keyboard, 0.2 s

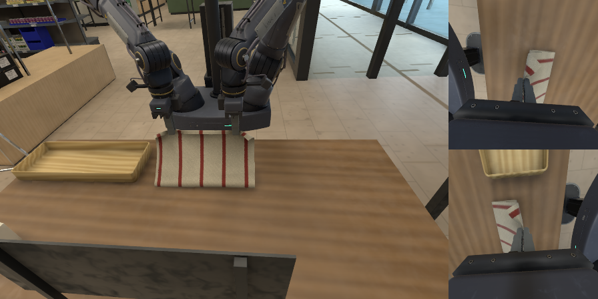R -192 393 601, 0 100 0, 9 0 100, 2. L 8 396 584, 0 100 -1, -8 -1 -100, 2. Base. Camera 1392, -4 63 78, 100 7 0

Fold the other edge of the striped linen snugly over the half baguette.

R> d3 f28 w30 x2 L> d3 f26 w30 x2
